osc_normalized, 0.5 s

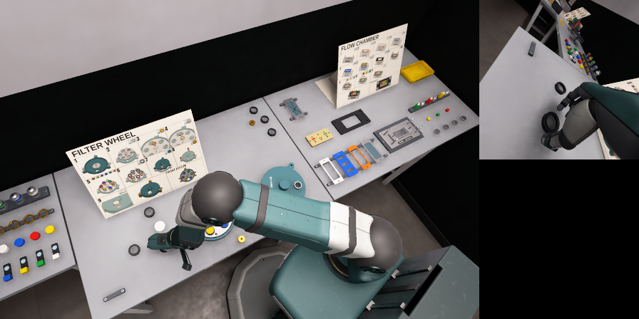R 456 328 873, 6 -7 -100, 70 71 0, 35, tips 16 12 124, 15 81 126, 6 44 74. Base. Camera 178 338 1943, 31 -37 -88, -66 -75 9

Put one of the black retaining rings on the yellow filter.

[0.003, -0.001, -0.059, 0.000, 0.000, 0.000, 0.54, 0.000, 0.030, 0.000, 0.000, -0.047, 0.000, 0.000, 0.000, 0.000, 0.000, 0.000, 0.000]
